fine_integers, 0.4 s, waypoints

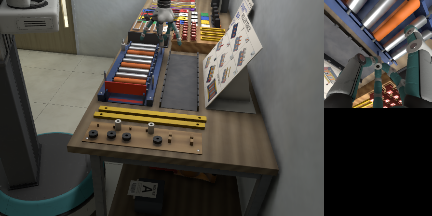R 615 35 911, 0 0 -100, 45 89 0, 15, tips 0 -14 146, 89 -29 145, 9 12 146, -10 13 146, -89 -29 145. Base. Camera 221 -1242 1425, 26 78 -56, 96 -27 6
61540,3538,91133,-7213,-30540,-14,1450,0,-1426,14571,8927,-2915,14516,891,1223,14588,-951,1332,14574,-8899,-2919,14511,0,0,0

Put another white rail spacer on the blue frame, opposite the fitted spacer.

61568,3489,90304,-7189,-30545,-6,22,0,-798,14250,8831,-2918,14513,-9,723,14088,-244,916,14211,-8866,-2903,14527,75,100,0
